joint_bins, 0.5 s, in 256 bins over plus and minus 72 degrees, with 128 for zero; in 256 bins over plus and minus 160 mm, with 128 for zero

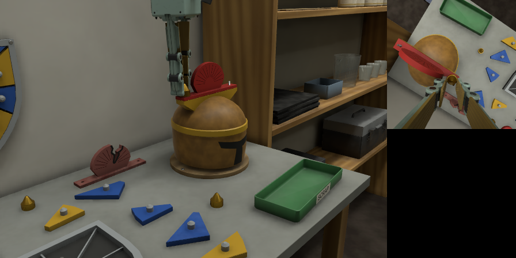R joints -43 52 78 0 50 17, 713 628 237, 0 0 -100, -43 90 0, 26. Torso joints 212. Camera 49 1241 420, 68 -67 -32, -71 -71 -3

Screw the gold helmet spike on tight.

127 128 128 128 128 73 60 128
